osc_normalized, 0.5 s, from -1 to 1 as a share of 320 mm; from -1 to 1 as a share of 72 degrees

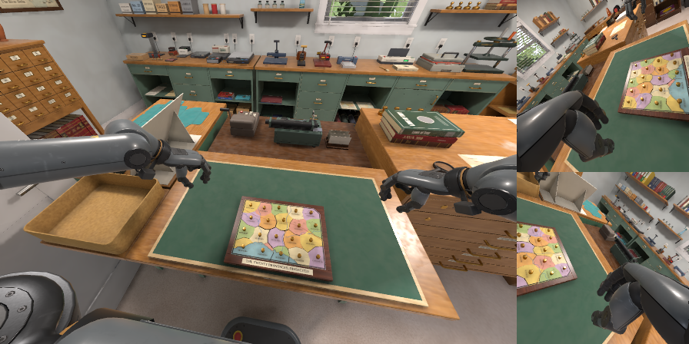R 469 -317 1040, 0 -1 -100, 85 53 0, 27, tips 16 25 123, 26 69 124, 6 69 124, -13 40 67. L 466 262 1029, 0 0 -100, -71 71 0, 27, tips 17 -25 124, 26 -69 124, 6 -68 125, -13 -40 67. Base. Camera 130 13 1441, 70 11 -71, 15 -99 0

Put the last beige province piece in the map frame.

[0.000, 0.000, 0.000, 0.000, 0.000, 0.000, 0.43, 0.000, 0.000, 0.000, 0.000, 0.000, 0.000, 0.000, 0.000, 0.000, 0.000, 0.000, 0.000, 0.011, 0.055, 0.028, -0.002, -0.002, 0.143, 0.43, 0.000, 0.000, 0.000, 0.000, 0.000, 0.000, 0.000, 0.000, 0.000, 0.000, 0.000, 0.000, 0.000, 0.000, 0.000]
